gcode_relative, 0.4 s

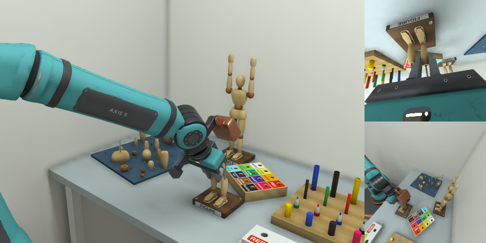R 545 -105 85, 58 1 -82, -2 100 0, 18. Camera -200 -627 577, 71 61 -34, 66 -75 2

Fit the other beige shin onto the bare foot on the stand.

G91 G1 X0.0 Y-0.8 Z-6.9 A0.0 B0.0 C0.0 S0.1
